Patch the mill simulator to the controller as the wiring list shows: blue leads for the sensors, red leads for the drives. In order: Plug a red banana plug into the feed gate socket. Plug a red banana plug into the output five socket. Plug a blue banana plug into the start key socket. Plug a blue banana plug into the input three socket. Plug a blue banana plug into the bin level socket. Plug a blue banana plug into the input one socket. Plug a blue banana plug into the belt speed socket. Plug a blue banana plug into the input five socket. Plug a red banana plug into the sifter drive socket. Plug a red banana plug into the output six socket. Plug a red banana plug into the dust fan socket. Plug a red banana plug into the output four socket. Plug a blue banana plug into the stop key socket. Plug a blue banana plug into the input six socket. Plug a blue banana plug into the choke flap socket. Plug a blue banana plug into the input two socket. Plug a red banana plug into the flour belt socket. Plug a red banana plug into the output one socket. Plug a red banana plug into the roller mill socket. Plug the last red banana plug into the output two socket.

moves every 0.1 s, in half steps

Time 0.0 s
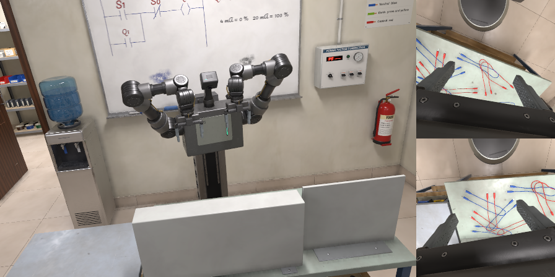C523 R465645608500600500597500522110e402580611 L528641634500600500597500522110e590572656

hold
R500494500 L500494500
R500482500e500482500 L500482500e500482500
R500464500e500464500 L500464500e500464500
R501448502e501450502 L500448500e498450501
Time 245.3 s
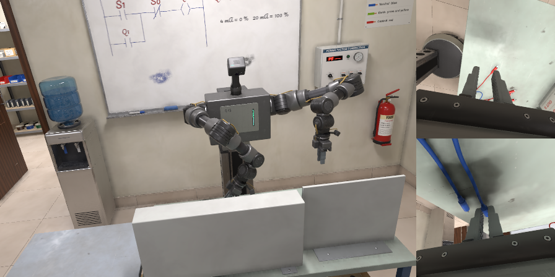C523 R499731591441581502495499400010e503627580 L628687598500600500508500400025e673600633

R400428481501544494500
R386432479500552493500
R380438478499556491500
R380444474497560492500
R380446474495564494500e327444520
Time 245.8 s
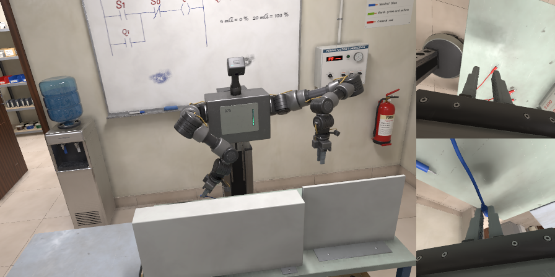C523 R472715586453585525454500411010e463611575 L627687598500600500508500400025e674600633

R382448470495568494500
R386446466492574493500
R393444462494584495500
R403444459493588498500
R421446453494592499500
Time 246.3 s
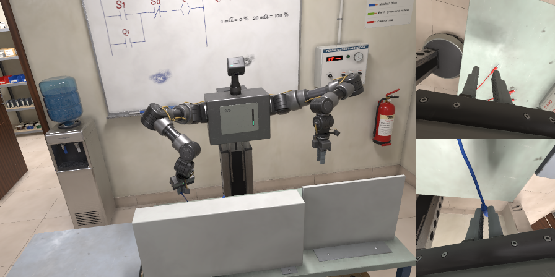C523 R445701577481588543409500459010e427603586 L627687598500600500508500400025e674600633

R443448452494592499500
R468452449496594501500
R488456449498594501500e467500522
R508462447498594501500e479494515
R523466446500594500500e473498520
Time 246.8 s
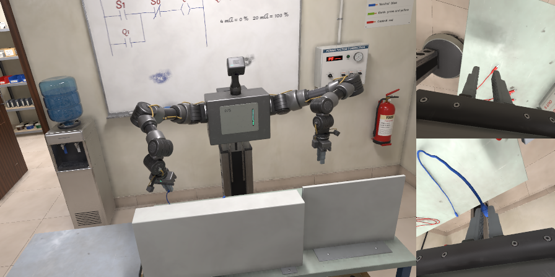C523 R437690565517590541407500538010e415602593 L627687598500600500508500400025e673600633

R539474449500594500500
R551482451502594499500
R562492452502594496500
R569496452501594494500
R577502453501594494500
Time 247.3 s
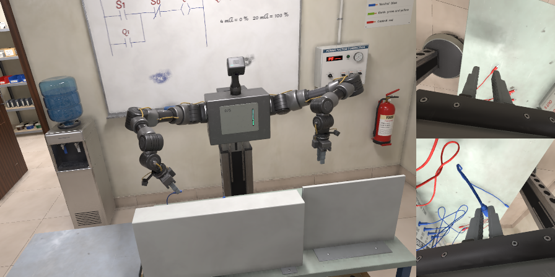C523 R450686553542589518462499592010e403610600 L627687598500600500508500400025e673600633

R582508453500596493500
R586516455499596491500
R586522455497596492500
R587528456496594491500
R589536455493594490500e524532472
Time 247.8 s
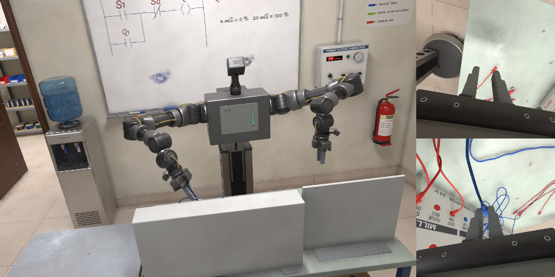C523 R470690541547586480541500591010e398622602 L627687598500600500508500400025e673600633

R586544452490594490500
R584552446489594491500
R580562437490592493500
R575570426489588495500
R566568414492574499500
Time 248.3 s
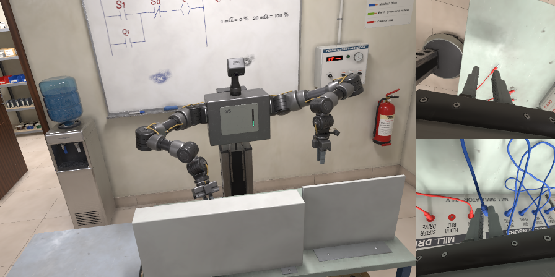C523 R489703526522581445593499536010e418631586 L627687598500600500508500400025e673600634

R561560414493556500500
R554544431496536501500e617526457
R544526455497520502500
R528510477498508501500
hold
